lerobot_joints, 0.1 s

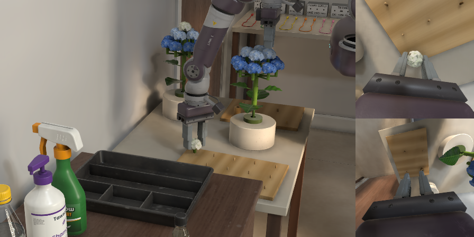R joints 4 12 36 113 0 21 -4, 357 -210 979, -1 0 -100, 0 100 0, 25. L joints -3 64 30 64 0 21 -37, 493 168 766, 0 0 -100, 64 76 0, 38. Torso joints 784. Base. Camera 88 1640 1446, 28 -89 -37, -95 -30 2
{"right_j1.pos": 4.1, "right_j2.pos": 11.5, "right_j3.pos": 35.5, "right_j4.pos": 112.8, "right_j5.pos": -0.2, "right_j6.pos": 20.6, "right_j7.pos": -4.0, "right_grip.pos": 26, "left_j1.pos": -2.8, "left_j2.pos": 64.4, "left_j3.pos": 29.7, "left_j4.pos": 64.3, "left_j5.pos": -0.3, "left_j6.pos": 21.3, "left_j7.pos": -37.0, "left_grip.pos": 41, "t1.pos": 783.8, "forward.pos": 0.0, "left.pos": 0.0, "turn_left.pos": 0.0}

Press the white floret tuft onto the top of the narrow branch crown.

{"right_j1.pos": 4.1, "right_j2.pos": 11.5, "right_j3.pos": 35.5, "right_j4.pos": 112.8, "right_j5.pos": -0.2, "right_j6.pos": 20.6, "right_j7.pos": -4.0, "right_grip.pos": 26, "left_j1.pos": -2.7, "left_j2.pos": 64.4, "left_j3.pos": 29.7, "left_j4.pos": 64.4, "left_j5.pos": 0.7, "left_j6.pos": 21.1, "left_j7.pos": -38.0, "left_grip.pos": 30, "t1.pos": 783.8, "forward.pos": -0.2, "left.pos": 0.0, "turn_left.pos": 0.0}
